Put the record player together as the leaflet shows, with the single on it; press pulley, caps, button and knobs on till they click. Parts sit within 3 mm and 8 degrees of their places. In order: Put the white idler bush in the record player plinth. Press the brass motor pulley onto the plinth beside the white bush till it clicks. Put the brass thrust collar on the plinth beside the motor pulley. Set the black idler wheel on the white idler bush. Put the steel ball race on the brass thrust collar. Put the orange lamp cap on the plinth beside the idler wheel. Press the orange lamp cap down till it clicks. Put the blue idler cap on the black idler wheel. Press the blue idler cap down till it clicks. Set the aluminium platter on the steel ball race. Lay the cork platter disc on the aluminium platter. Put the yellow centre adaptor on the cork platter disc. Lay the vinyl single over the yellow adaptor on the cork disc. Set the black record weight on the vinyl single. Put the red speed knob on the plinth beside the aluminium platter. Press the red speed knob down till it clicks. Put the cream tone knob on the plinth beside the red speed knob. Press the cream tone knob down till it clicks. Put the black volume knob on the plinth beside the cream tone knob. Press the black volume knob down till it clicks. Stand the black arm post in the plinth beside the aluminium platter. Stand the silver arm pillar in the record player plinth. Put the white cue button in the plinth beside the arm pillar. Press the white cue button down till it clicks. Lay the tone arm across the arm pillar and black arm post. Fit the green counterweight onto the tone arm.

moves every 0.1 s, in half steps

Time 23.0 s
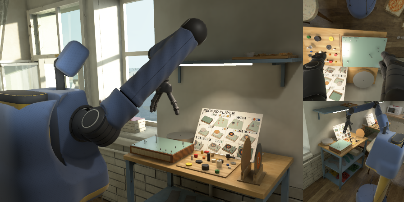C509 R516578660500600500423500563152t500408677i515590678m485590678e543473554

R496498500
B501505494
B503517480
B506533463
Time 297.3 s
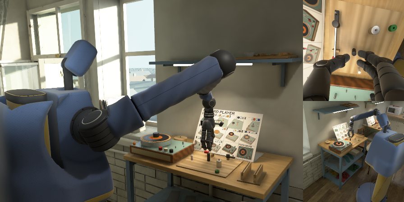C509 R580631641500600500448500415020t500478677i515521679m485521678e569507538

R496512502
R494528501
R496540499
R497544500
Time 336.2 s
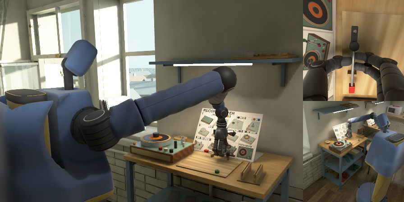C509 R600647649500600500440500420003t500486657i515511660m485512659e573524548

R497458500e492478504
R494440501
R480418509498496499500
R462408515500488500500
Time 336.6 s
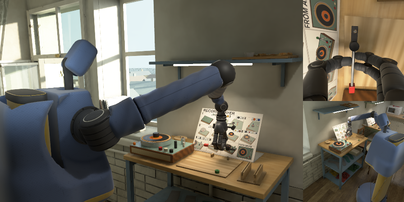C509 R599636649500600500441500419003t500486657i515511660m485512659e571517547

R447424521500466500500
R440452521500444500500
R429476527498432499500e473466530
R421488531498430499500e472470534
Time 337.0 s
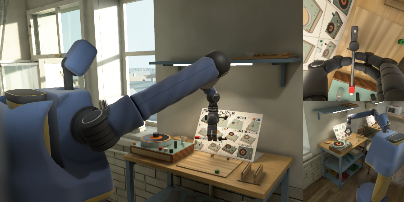C509 R587625654500600500472500404003t500486657i515511660m485512659e566507549

R414494533499430502500e473474537
R411496534499432502500e474478535
R410496535502432501500e473478537
R410496535502430501500
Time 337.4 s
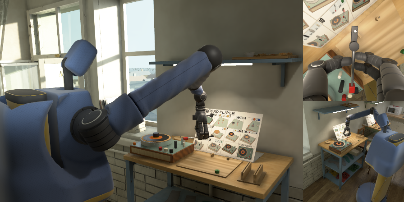C509 R569624661501600500523500403003t500486657i515511660m485512659e559500556

R415498532499430502500
R419498530500432500500
R430498526500436500500
R441498522500442500500
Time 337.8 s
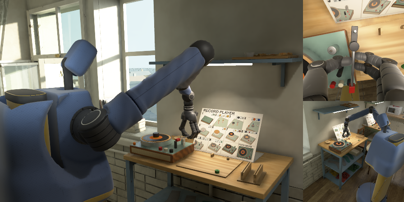C509 R554624667501600500562499422003t500486657i515511660m485512659e552495564

R451502519500460503500
R456502516500482503500t500507497m500493496
R474502510
hold
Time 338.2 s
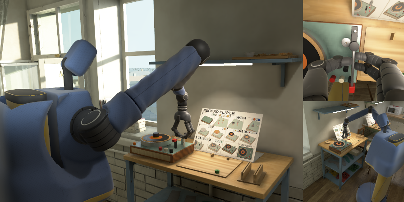C509 R544625670500600500579500439003t500486658i515511660m485512659e549494568

hold
hold
R494496501501500498500
R491498505500500497500
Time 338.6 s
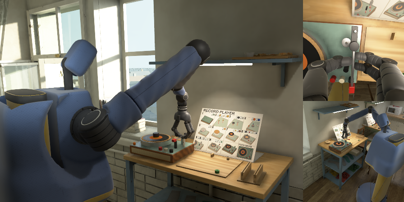C509 R544625670500600500579500439003t500486658i515511660m485511659e549494568

R488498508498500496500
R487498510497500495500
R488498508
R489498507499502494500
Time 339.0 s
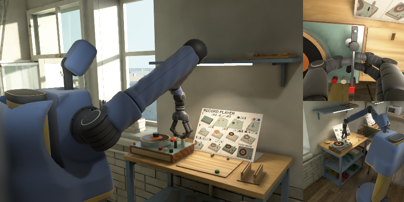C509 R542626672503600499579497439003t500486658i515511660m485511659e547493571

R489498507499502494500
R488498508498500496500
R488500508498500496500
R491502505
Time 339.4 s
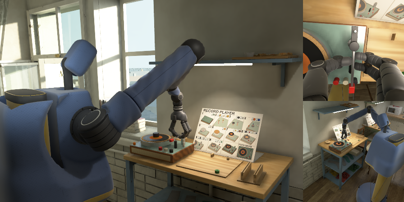C509 R540626674506600498578494438003t500486658i515511660m485511659e544493574

R495502503
R497504500e497504507
R497506500
R496508499
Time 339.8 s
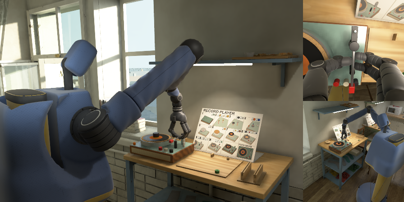C509 R540627674506600498578494438003t500486658i515511660m485511659e543493575

R497508500
R498510499
R497510500
R497508500
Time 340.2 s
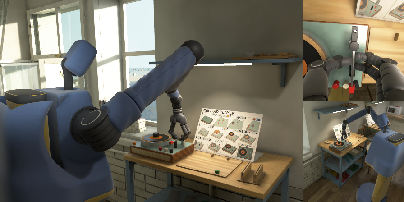C509 R540630674506600498578494438003t500486658i515511660m485511659e544494576

Ri500493496
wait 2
Rt500503499i500496498m500497499
Rt500500501i500500501m500499500
Rt500498500i500502500m500501500
Rt500497500i500503500m500503500
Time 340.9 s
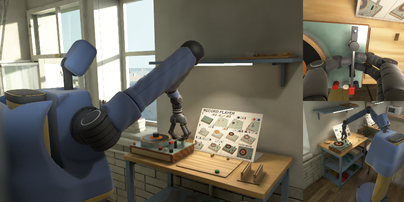C509 R540630674506600498578494438006t500484658i515512660m485512659e544495576

Rt500496499i500504499m500504499
Rt500494500i500507500m500507500
Rt500496500m500506501
hold
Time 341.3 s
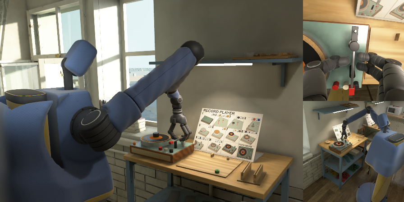C509 R540630674506600498578494438018t500479658i515519660m485519659e544495576

hold
Rt500500501
R498484499
R500458497
R508432481
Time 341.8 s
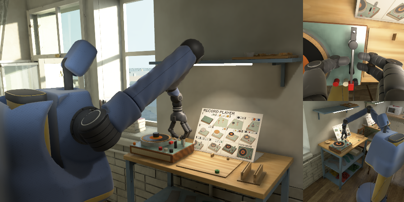C509 R540627674506600498578494438019t500479659i515520660m485520660e544493575

R521418455
R538430425500500503500
R549458401
R558484387500500503500e540484396
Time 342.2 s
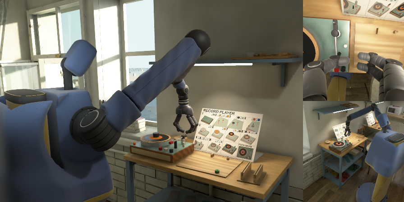C509 R548614659506600499578495438019t500479659i515520660m485520660e548484557

R559496386500500503500e539490395
R558496387500500503500e536498395
R556498386e534504394
R558496387499498504500e527504393
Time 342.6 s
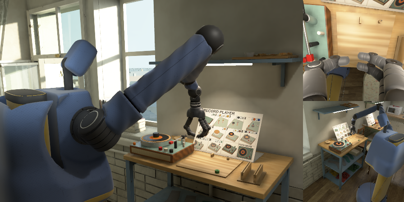C509 R563613632504600500579497438019t500479659i515520660m485520660e555482533

R559496386
R559500386
R558506387499500502500
R552530398500500503500e537548404
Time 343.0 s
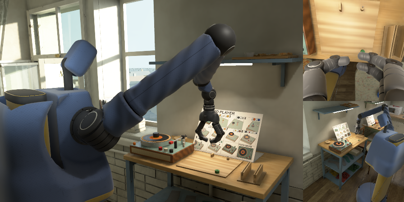C509 R576615608501600500579499439019t500479659i515520660m485520660e560484509

R542564416e562598414
R529594441e563608448
R515610471
R499598494e535568511
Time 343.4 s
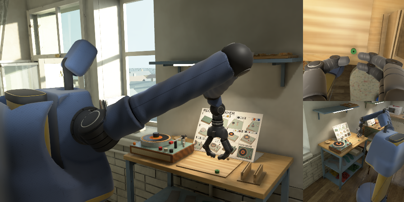C509 R582632598500600500579500439019t500479659i515520660m485520660e571502497

R493574502e533570506
R494544501e525558497
Re513532497
R498502499
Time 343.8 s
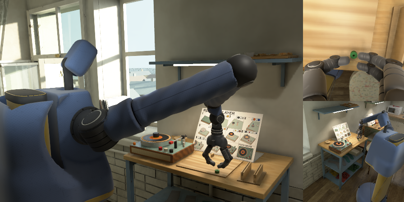C509 R582644598500600500579500439019t500479659i515520660m485520660e576513498

hold
R496496502500500500500
R497506500t500497500i500503500m500503500e508520499
R498526499e518546494
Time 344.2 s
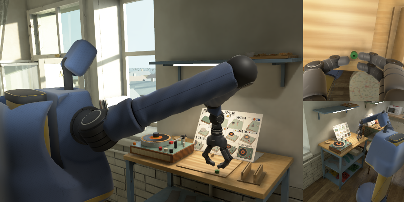C509 R581645598500600500579500439021t500477659i515521660m485521660e576514498

R498540499e521558496
R498540499e514544501
R497526500
hold
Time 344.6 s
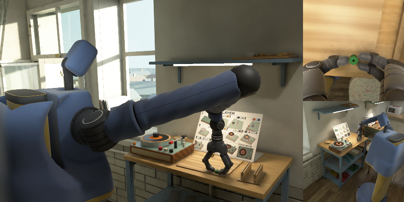C509 R582652598500600500579500439024t500476659i515523660m485523660e579522498

hold
hold
hold
Rt500507500i500495500m500495500
R497498500
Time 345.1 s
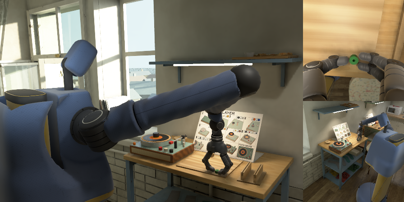C509 R581652598500600500579500439023t500477659i515522660m485522660e579522498

Ri500495500
Rt500498499i500499500m500495500
hold
Ri500501500m500495500
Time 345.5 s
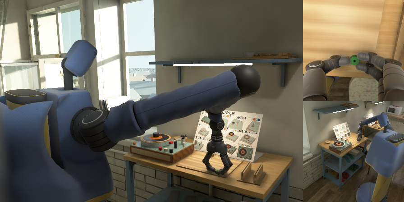C509 R581652598500600500579500439015t500479658i515518660m485516660e579522498

Rt500502499i500498499m500500499
Rt500505499i500496499m500499499
hold
Rt500504499i500497499m500498499
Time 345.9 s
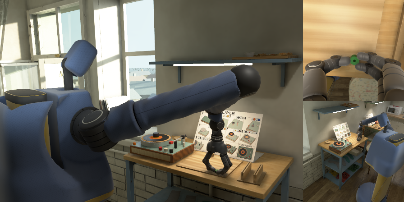C509 R581652598500600500579500439013t500481658i515517660m485515659e579522498

R497482500t500503498i500496498m500497498
R497458500t500504498i500495497
R497424500
R496394502t500505498i500494497m500495498e481450482
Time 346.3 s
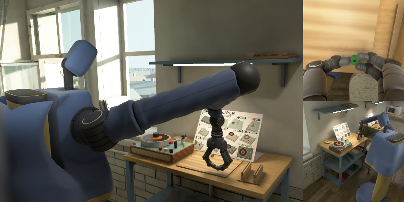C509 R581647597500600500579500439012t500482657i515517660m485515659e578518496

R493378512e475438496
R485378534t500506498i500493497
R476402565t500507497i500492496m500494497
R465436598499498502500
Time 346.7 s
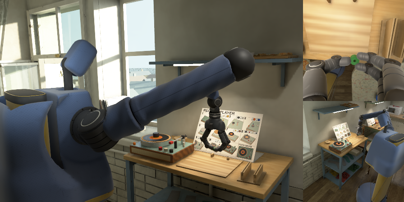C509 R580623602501600501579500439011t500482657i515517660m485515659e573506499

R456470618499496502500e489478615
R453488624e487486624
R451496625
R453496622501498498500
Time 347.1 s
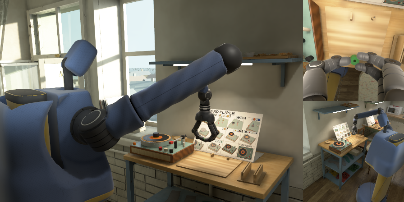C509 R571617626500600500580500440011t500482657i515517660m485515659e569502524

R453496622t500506497
R452496623501498498500t500507497
R451498625e464508620
R453498624501498498500t500506498i500493497m500495498e459508618
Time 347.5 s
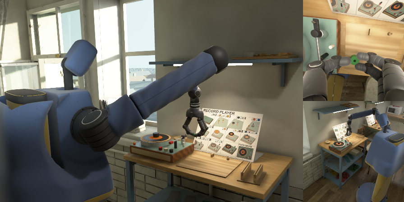C509 R560617656500600499581500441011t500482657i515517660m485515659e563502550

R454498620501496498500t500506497i500492496m500494497e457512614
R455502616t500507497e456518608
R465510595503498500500i500491496e463524591
R476520565
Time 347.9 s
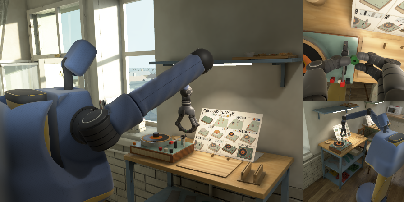C509 R552618678500600499582499443011t500482658i515517660m485515659e553505573

R485518534
R493508512
Rt500504498i500494496m500496498
hold
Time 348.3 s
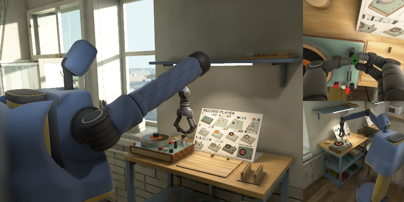C509 R549621684500600500582500443011t500482658i515517660m485515659e552507577

R497498500
R497500503
R498500509500500497500
R498498512498500496500
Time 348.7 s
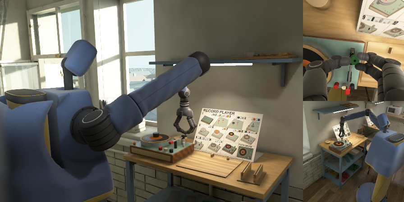C509 R549622685500600500582500443011t500482658i515517660m485515659e551507578

R498498512497500495500
R498498512497500495500
R498500512497500495500
R498498512498500496500
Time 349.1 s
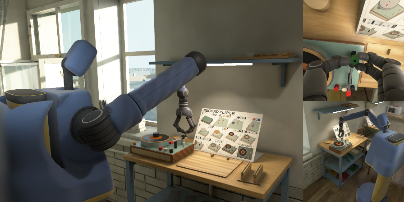C509 R550622687504600498582496443011t500482658i515517660m485515659e548507582

R498500509498500496500
R497502503500500497500
R497504500
R498504499
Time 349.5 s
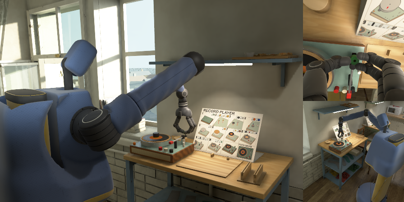C509 R550623688505600497582494443011t500482658i515517660m485515659e547507584

R497506500
R496508499
R496510499
R497510500
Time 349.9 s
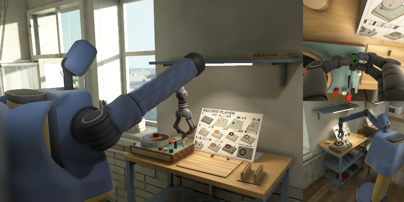C509 R550625688505600497582494443011t500482658i515517660m485515659e547508584

R497510500i500493497
Rt500506498i500493496m500495499
R497496500t500507497i500492496
Rm500496500
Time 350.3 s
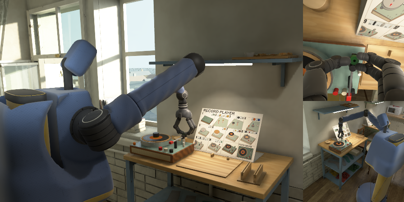C509 R550625688505600497582494443011t500482658i515517660m485514658e547509584

Rm500495499
hold
hold
hold
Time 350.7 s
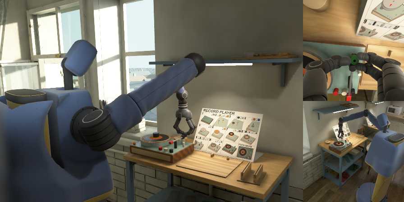C509 R550625688505600497582494443011t500482658i515517660m485514659e547509584

R496490502t500505498i500493496m500497499
R496484502
R497478500
R497480497
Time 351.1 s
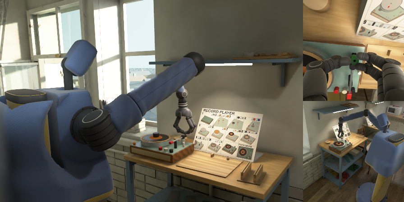C509 R550623688506600497582494443011t500482658i515517660m485514659e547507584

R494486485
R492494475
R494496479
hold
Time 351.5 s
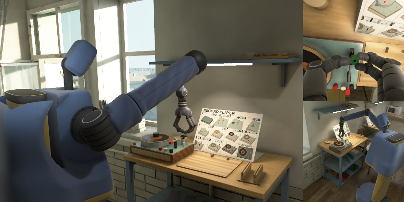C509 R549621685506600498582494443011t500482658i515517660m485514659e549506580

hold
hold
hold
hold
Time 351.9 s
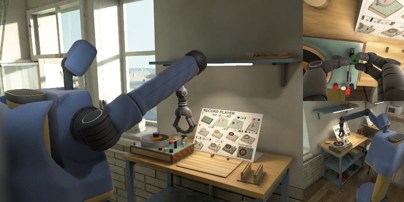C509 R549621685506600497582494443011t500482658i515517660m485514659e548506580

R499498504498500499500
R500498510497500500500
R497500513496500499500
R498500512
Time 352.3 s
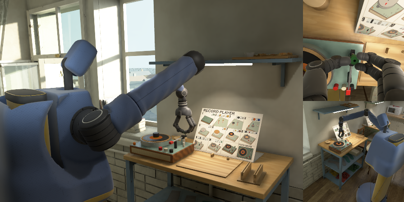C509 R549622687506600495582493443011t500482658i515517660m485514659e547506583

R498500512497500497500e479500526
R500498510496500499500e475496528
R498498509e477496525
R499502504e485496516
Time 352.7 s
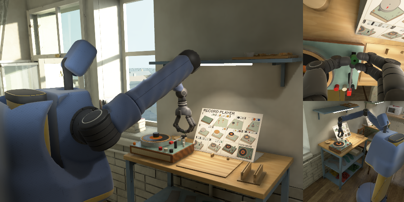C509 R550622689506600493582491443011t500482658i515517660m485514659e542505587

R500506500e492500509
R498504499
R497506500
R497508500
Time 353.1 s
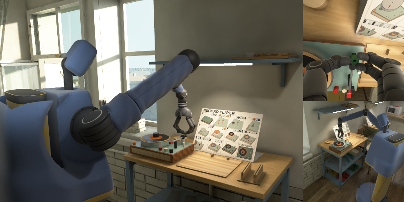C509 R550624689506600493582491444011t500482658i515517660m485514659e541504588

R497508500
R496508499
R496508499
hold
